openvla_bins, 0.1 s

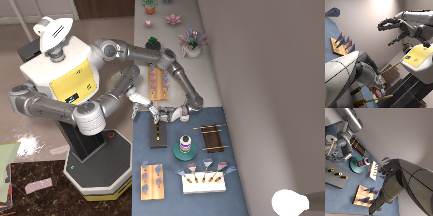R -89 52 1371, -2 90 44, 97 12 -19, 104, tips 9 -10 133, 25 112 135, 7 113 135, -11 113 131. L -35 19 1567, -96 -18 23, 29 -65 70, 0, tips 18 -43 122, 19 -59 124, 7 -47 75, -11 -44 66. Base. Camera 1397, -3 -61 -79

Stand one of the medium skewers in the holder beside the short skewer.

128 128 128 128 128 128 255 128 128 128 128 128 128 128 128 128 128 128 128 128 132 132 128 128 128 0 128 128 128 128 128 128 128 128 128 128 128 128 128 128 128
